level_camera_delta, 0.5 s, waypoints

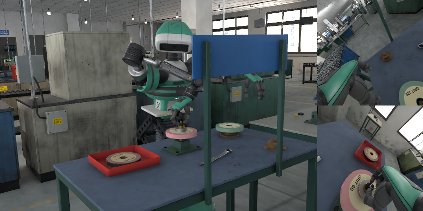R 93 352 1469, 0 100 0, -90 0 -43, 9, tips 17 30 106, 18 63 108, 7 45 63, -10 43 56, -22 42 51. L 495 258 1673, 0 100 -1, -57 1 82, 78, tips 15 0 124, 24 -93 126, 6 -94 126, -10 -40 66, -21 -39 59. Base. Camera 475, -1 17 99, 100 4 0

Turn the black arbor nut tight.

R500500499500372500507t500495500i499506500m500498510r500498507l500497505 L500500500500500500499t500500500i500500500m500500500r500500500l500500500 B500500500
